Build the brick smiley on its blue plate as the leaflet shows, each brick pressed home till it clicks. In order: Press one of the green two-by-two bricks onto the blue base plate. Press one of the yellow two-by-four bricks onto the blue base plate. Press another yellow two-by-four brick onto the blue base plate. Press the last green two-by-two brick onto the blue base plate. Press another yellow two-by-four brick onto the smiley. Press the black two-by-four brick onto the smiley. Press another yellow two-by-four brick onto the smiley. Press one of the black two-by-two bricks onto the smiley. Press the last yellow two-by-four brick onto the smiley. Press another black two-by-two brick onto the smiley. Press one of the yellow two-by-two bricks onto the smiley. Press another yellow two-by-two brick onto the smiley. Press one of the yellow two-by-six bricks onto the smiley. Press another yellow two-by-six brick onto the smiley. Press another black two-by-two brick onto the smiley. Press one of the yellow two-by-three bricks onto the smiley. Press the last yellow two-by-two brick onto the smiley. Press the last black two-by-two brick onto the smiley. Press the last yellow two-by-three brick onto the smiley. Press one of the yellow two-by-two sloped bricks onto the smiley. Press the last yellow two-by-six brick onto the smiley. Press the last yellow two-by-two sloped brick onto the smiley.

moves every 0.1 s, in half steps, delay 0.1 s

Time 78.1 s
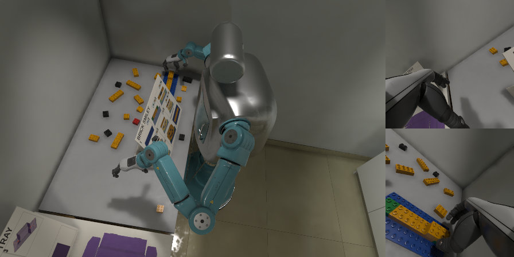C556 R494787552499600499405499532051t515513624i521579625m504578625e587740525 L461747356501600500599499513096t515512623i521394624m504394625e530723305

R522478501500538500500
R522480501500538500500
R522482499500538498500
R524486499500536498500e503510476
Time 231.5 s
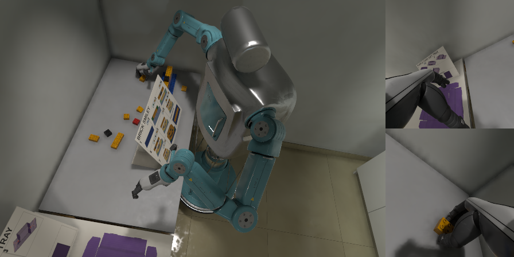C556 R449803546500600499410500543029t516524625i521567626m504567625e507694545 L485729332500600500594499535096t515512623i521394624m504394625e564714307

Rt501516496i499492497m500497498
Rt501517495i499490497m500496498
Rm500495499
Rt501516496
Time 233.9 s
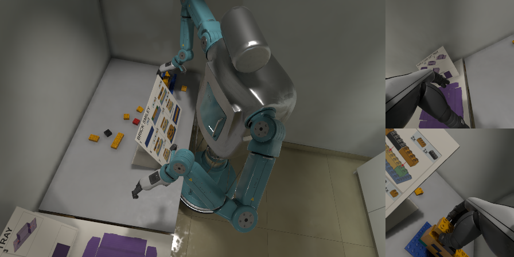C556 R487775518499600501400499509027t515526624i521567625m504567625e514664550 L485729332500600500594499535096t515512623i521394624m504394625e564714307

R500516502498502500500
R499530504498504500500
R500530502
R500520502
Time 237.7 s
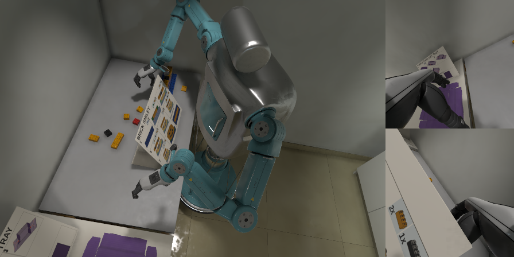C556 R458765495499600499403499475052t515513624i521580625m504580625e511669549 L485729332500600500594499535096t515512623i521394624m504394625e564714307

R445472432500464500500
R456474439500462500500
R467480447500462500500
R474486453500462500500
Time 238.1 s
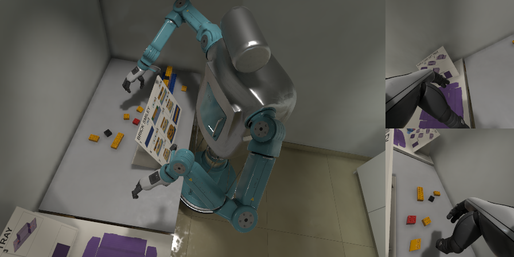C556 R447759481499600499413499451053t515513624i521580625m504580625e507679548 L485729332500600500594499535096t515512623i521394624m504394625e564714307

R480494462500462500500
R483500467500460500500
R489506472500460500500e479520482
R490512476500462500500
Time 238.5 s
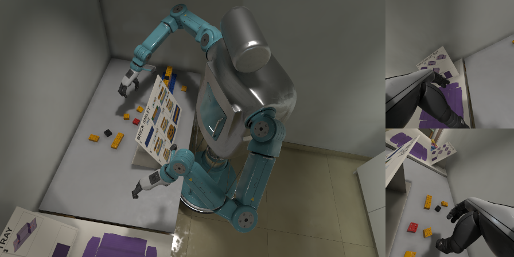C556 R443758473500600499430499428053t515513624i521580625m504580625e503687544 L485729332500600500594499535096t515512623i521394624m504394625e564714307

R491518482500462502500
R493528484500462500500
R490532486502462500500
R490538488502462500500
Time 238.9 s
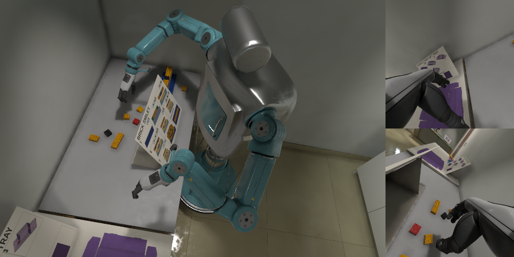C556 R441763469500600499452499412053t515513624i521580625m504580625e499692540 L485730332500600500594499535096t515512623i521394624m504394625e564713307

R489546492500462500500
R487552494500462500500
R485558495502462502500
R482564497502462502500
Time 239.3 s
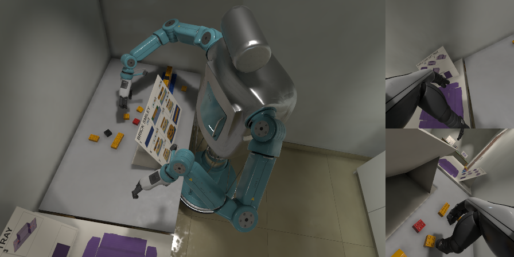C556 R438773467501600499478500402053t515513624i521580625m504580625e494701533 L485729332500600500594499535096t515512623i521394624m504394625e564713307

R482570497500464500500
R482572499500466500500
R486564500502472502500
R492550501502480502500
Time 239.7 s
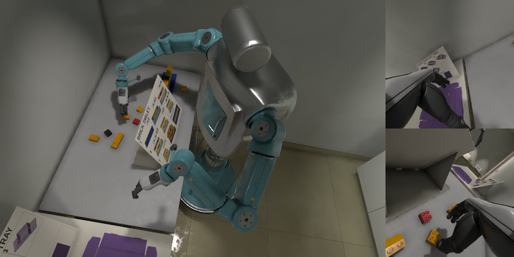C556 R435787466501600499504499400053t515513624i521580625m504580625e489711520 L485729332500600500593499535096t515512623i521394624m504394625e564713307

R496530501
hold
R500500502502500500500
hold
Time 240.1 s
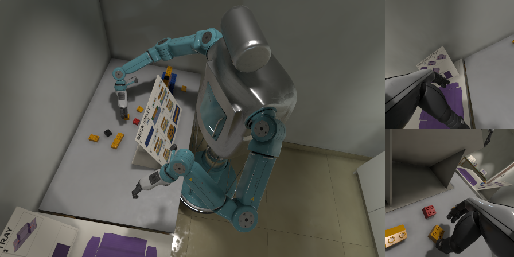C556 R434793466500600499510499400053t515513624i521580625m504580625e487715513 L485729332500600500594499535096t515512623i521394624m504394625e564713307

R500500500
R500514500t500506500i500495500m500495500
R500538500500498500500
R500550500i500495500m500495500
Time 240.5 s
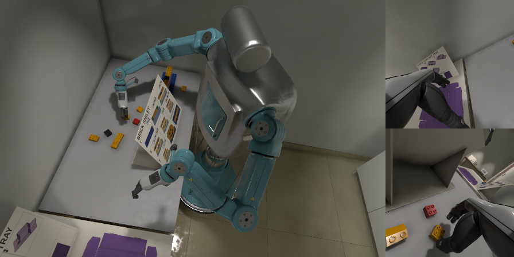C556 R434795467500600500510500401048t515515624i521578625m504578625e487715513 L485729332500600500594499535096t515512623i521394624m504394625e564713307

R500544500t500504500i500495500m500495500
R500530500t500504500i500495500m500495500
R500516500i500495500m500495500
R500508500t500504500i500495500m500495500
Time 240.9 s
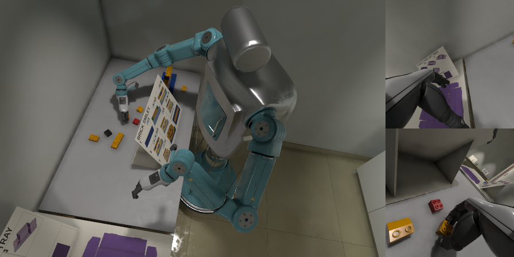C556 R434803466500600500511500401036t515521624i521572625m504572625e486719505 L485729332500600500594499535096t515512623i521394624m504394625e564713307

Rt500504500i500495500m500495500
Rt500504500i500495500m500495500
R500500500t500499500i500494500m500495500
Rt500505499i500497499m500499499
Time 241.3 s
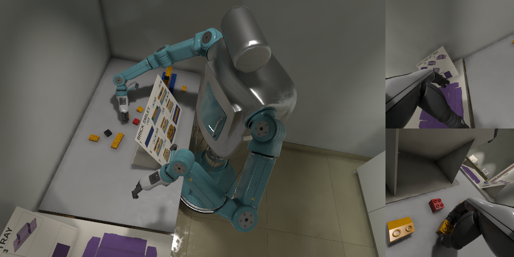C556 R434803466500600500511500401029t515523624i521567626m504567626e486719504 L485729332500600500594499535096t515512623i521394624m504394625e564713307

Rt501512498i500494498m500498499
Rt501518495i500493497m500498498
Rt501516496i500492497m500496498
Rt501516496i500489497m500494498
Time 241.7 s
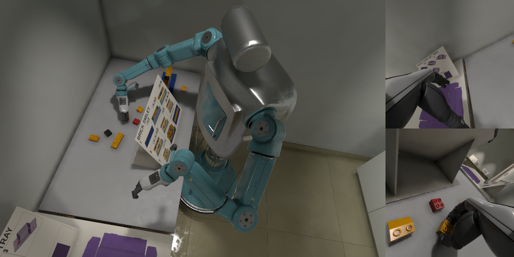C556 R434803467500600500511500401027t515525624i521567625m504567625e486719504 L485729332500600500594499535096t515512623i521394624m504394625e564713307

R500496500
R498472500500502500500
R496444499500506502500e506474556
R500424500500518502500e514462580
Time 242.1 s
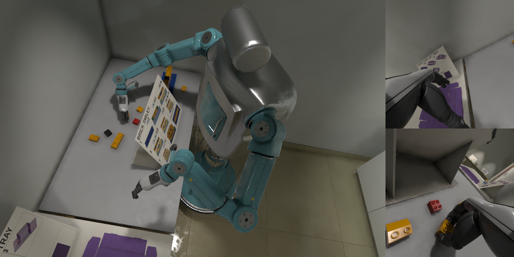C556 R433800466500600500510500400027t515525624i522566625m504567625e486718506 L485730332500600500594499535096t515512623i521394624m504394625e564713307

R508416499500530500500
R514416500500536498500
R517418505498538500500
R519426509498538500500
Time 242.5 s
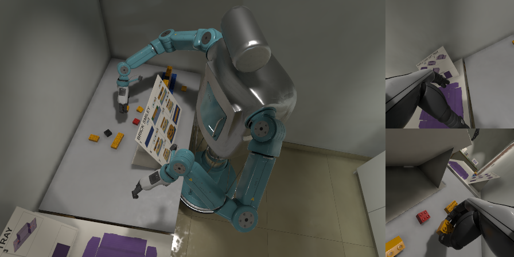C556 R435782467499600501488501401027t515525624i522566625m504567625e490709523 L485729332500600501594499535096t515512623i521394624m504394625e564714307

R522434516498538500500
R523442520498538498500
R524450526498538498500
R525458531498538500500
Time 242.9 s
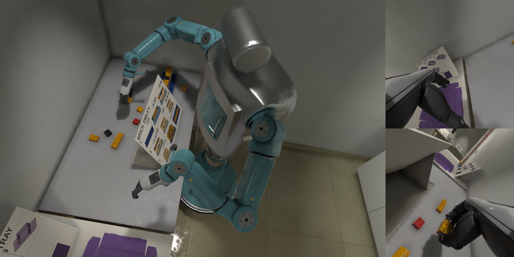C556 R440769470499600501461500408027t515525624i522566625m504567625e497698536 L485729332500600501594499535096t515512623i521394624m504394625e564714307

R528464535498538500500
R532470540498538500500
R531476546500538498500
R532484550500538498500
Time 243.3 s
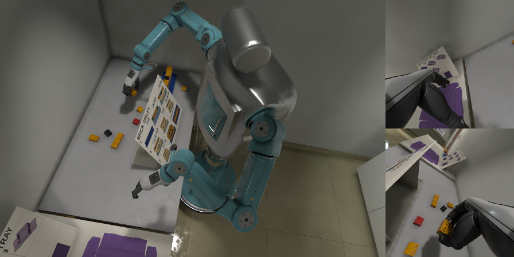C556 R446761479499600500438499422027t515525624i522566625m504567625e504685545 L485729332500600500594499535096t515512623i521394624m504394625e564714307

R535490553500538500500
R539494558498538500500
R542498562498538500500
R545504567500540498500
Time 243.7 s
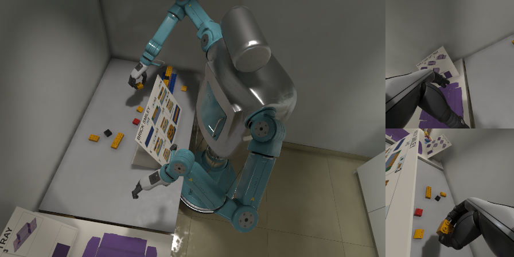C556 R453759490499600500419500442027t515525624i522566625m504567625e510670549 L485729332500600500594499535096t515512623i521394624m504394625e564714307

R546508571500540500500
R552514576500538500500
R555518581500538500500
R558524585500536500500e555490512
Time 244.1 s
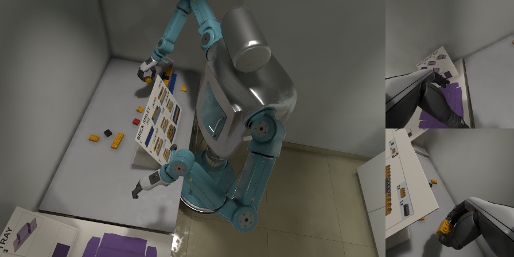C556 R464761506500600500406500467027t515525624i522566625m504567625e518661551 L485729332500600501594499535096t515512623i521394624m504394625e564714307

R560528586500534500500
R564532584500532500500
R565532582500530500500
R562534576500528498500
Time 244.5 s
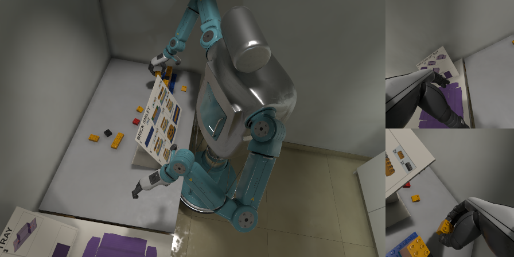C556 R477767524499600500400499490027t515525624i522566625m504567625e530660554 L485729332500600501594499535096t515512623i521394624m504394625e564714307

R559534567500526498500
R546530551500522500500
R529526533500516500500t502516496i499489497
R514516515500510498500
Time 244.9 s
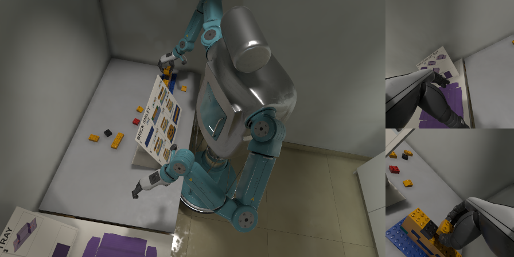C556 R487774536499600500400499508027t515525624i522566625m504567625e539662555 L485729332500600501594499535096t515512623i521394624m504394625e564714307

R505506505
hold
hold
R500516500502498502500
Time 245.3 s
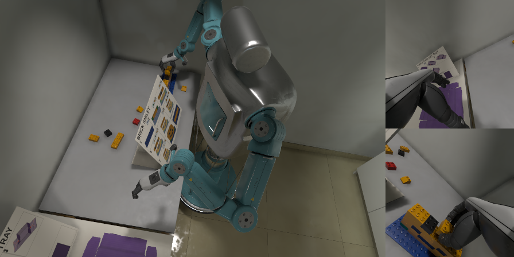C556 R489775537500600500401500511027t516525624i521566625m504566625e539663555 L485729332500600500594499535096t515512623i521394624m504394625e564714307

R498530500502496502500
R498528498e473518501
R498520498e470512499
R500512498e476506498
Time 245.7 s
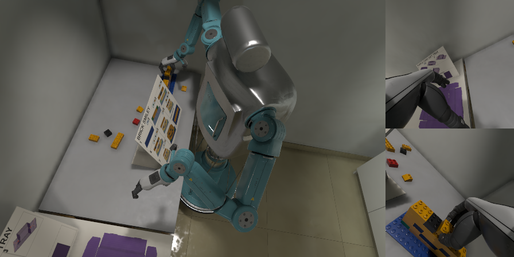C556 R488780537499600501400499509027t516525624i521566625m504566625e536667555 L485729332500600500594499535096t515512623i521394624m504394625e564714307

R500506498e484500499
R500502498
hold
hold
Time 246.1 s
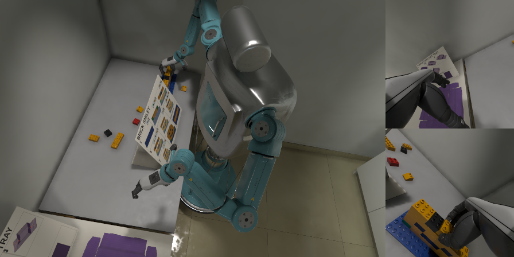C556 R488781537499600501400499509027t516525624i521566625m504566625e532667555 L485729332500600500594499535096t515512623i521394624m504394625e564713307

hold
R500504500t502518495i499487496m500493498
R500508500498500500500t502523493i499484495m500492497e486500500
R500510500t502524493e482502499
R502514500e476510496
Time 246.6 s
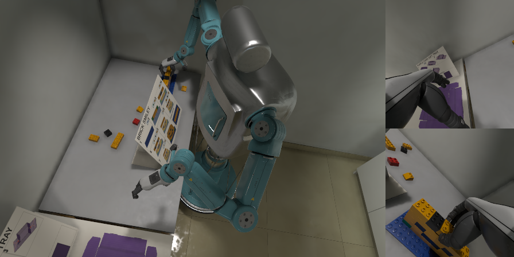C556 R488782537499600500400499509026t516525624i520566625m504566625e531668555 L485729332500600500594499535096t515512623i521394624m504394625e564713307

R502518500e474512496
R502518500e476514496
R504514501
hold
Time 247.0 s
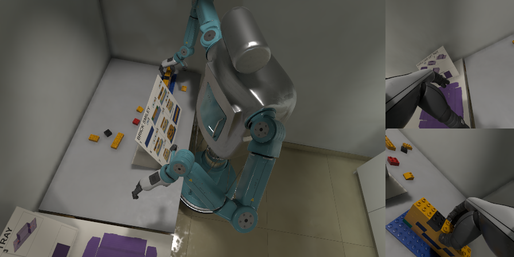C556 R488783537499600500400499509026t515525624i520565625m504566624e528668554 L485729332500600501594499535096t515512623i521394624m504394625e564714307

Ri500484495
hold
hold
R500508500t501513497i500492498m500496499
R500502500t499500500i499500500m500499500
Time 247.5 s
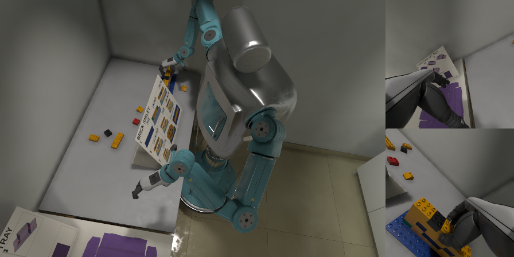C556 R488783537498600500400498510026t515525624i521566625m504566624e528668554 L485730332500600501594499535096t515512623i521394624m504394625e564714307

R500500500t500499500i500501500m500501500e492496499
R500494500t500499500i500502500m500502500e494490499
R498474500t500499500i500502500m500502500
R494452497500504502500t500498500i500502500m500503500
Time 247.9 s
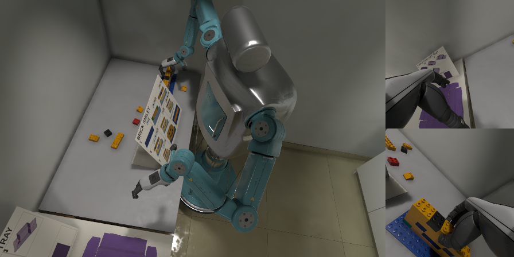C556 R488783537499600500400499509030t515522624i520567625m504567625e527667554 L485729332500600500594499535096t515512623i521394624m504394625e564713307

R482440489499516504500t500492500i500509500m500509500
R465442482500526502500t500491500i500511500m500511500
R442450472500534500500
R425460463500536498500t500497500i501505500
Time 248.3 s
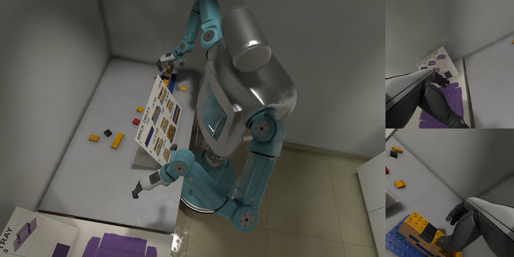C556 R484771535498600500402498520044t515516624i520575625m504575625e532660554 L485729332500600500594500535096t515512623i521394624m504394625e564713307

R418476457500536498500m500502500
R414488457500538498500
R409502454500538500500
R407512451500538500500
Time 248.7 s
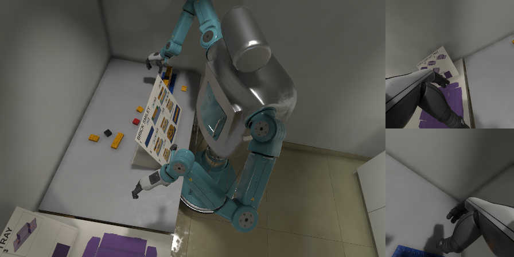C556 R467765526499600500411499545052t515513624i521580625m504580625e522664553 L485729332500600500594499535096t515512623i521394624m504394625e564713307

R409526452500536500500
R413536454500536500500
R416548457500534500500
R420556460500534500500
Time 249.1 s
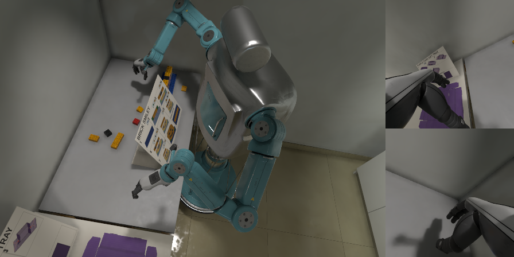C556 R448770516500600500426499567052t515513624i521580625m504580625e505680546 L485729332500600500594499535096t515512623i521394624m504394625e564713307

R431562466500532500500
R442564472500528500500
R461556481500522502500
R476544488500516502500e473530457
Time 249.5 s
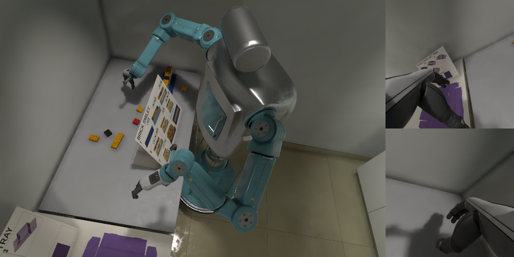C556 R433783509501600500444500583052t515513624i521580625m504580625e490695532 L485729332500600500594499535096t515512623i521394624m504394625e564713307

R489524496500510502500
R496508499
hold
hold
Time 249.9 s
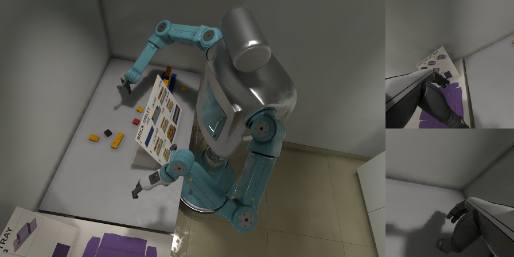C556 R430789507500600499451500587052t515513624i521580625m504580625e487699526 L485729332500600500594499535096t515512623i521394624m504394625e564713307

hold
hold
B500501501
B503506510
B509514526
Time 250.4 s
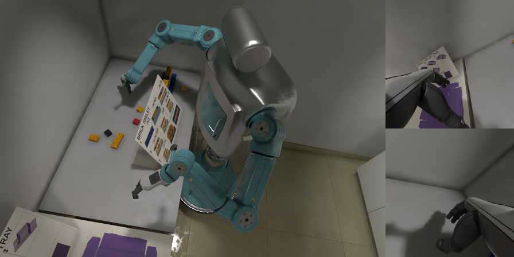C556 R430789506500600499450500587052t515513624i521580625m504580625e487699526 L485729332500600500593499536096t515512623i521394624m504394625e564713307

B515524543
B518532555
B520535560
R502498501502500501500 B520534559
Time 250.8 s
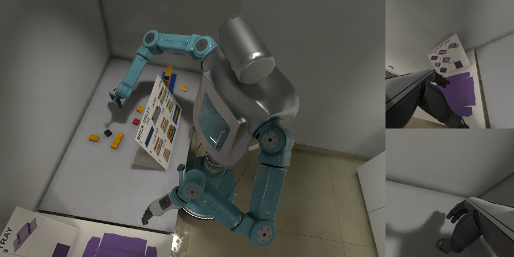C556 R418789472500600499439500579052t515513624i521580625m504580625e474699504 L497730307500600500587499549096t515512623i521394624m504394625e577713296

B517530552
B513523540
B507513523
hold
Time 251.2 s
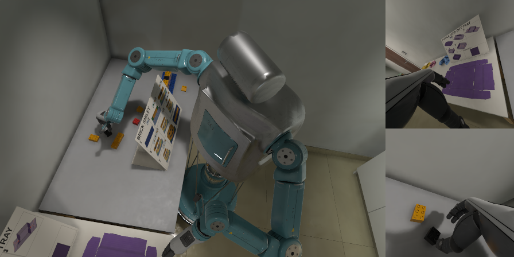C556 R412789435500600500428500569052t515513624i521580625m504580625e461699472 L514730283500600501579499561096t515512623i521394624m504394625e596713283

hold
hold
hold
hold
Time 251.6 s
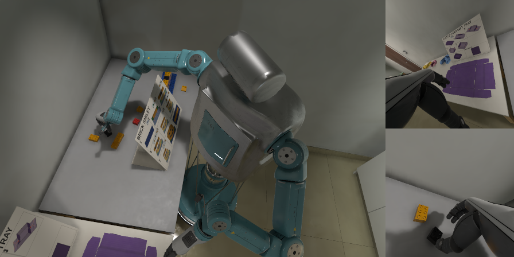C556 R412789436500600500428500569052t515513624i521580625m504580625e460699470 L514729284500600500579499561096t515512623i521394624m504394625e598713282

hold
hold
hold
hold
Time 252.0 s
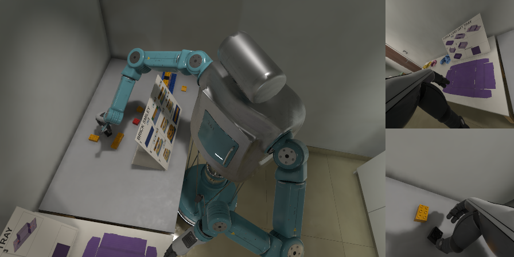C556 R412789435500600500428500569052t515513624i521580625m504580625e460699470 L514729284500600501579499561096t515512623i521394624m504394625e598713282

R500538504t500506500i500495500m500496500
R501574507500502500500
R502572505i500495500m500496500
R502544501t500504500i500495500m500496501
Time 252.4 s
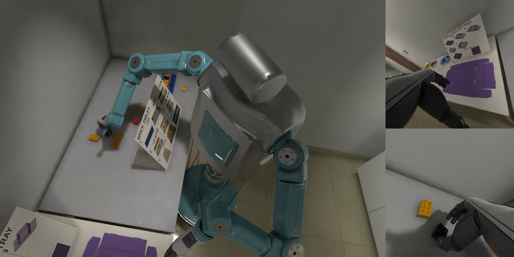C556 R412799436500600500428500570044t515518624i521576625m504577625e461703467 L514729283500600501579499561096t515512623i521394624m504394625e598713282

R502522501500500500500t500504500i500495500m500496501
R499512502t500504500i500495500m500496500
Rt500504500i500495500m500494500
Rt500504500i500495500m500494500
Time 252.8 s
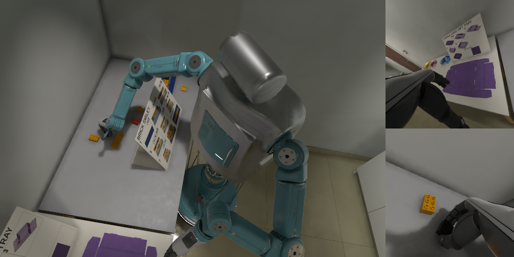C556 R412803436500600500428500570034t515522624i521570625m504572625e462707464 L514729283500600501579499561096t515512623i521394624m504394625e598713282

Rt500504500i500495500m500495500
Rt500499500i499500500m500494500
R500500500t500503499i500498499m500499499
Rt501510498i500495499m501498499
